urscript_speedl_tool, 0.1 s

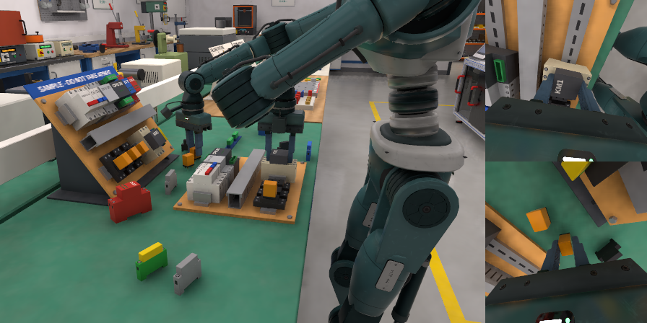R -146 387 1061, 0 100 0, -75 0 66, 24. L 95 340 887, 0 100 1, 97 1 -22, 45. Base. Camera 420, 0 37 93, 100 0 0

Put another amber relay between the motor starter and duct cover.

speedl(in_tool([0.000, 0.000, 0.000, 0.00, 0.00, 0.00]), a=5) # right
rq_move(230) # right
speedl(in_tool([0.003, 0.003, 0.032, 0.00, 0.00, 0.00]), a=5) # left
rq_move(174) # left
set_base([0.000, 0.000, 0.00])
